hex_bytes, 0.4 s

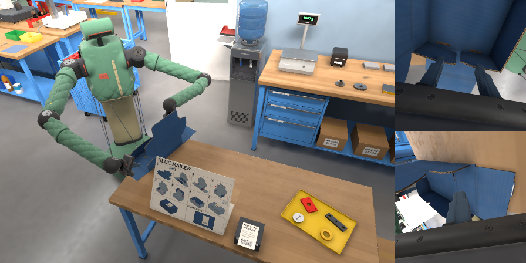R -399 1129 1024, 42 67 61, -34 74 -58, 0. L -211 1127 1334, 0 100 0, -79 0 61, 57. Base. Camera 1212, -3 65 76, 100 4 0

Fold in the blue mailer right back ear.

AC9799A668518668D4FF27EE7F48098008008007907FF7FD7F9
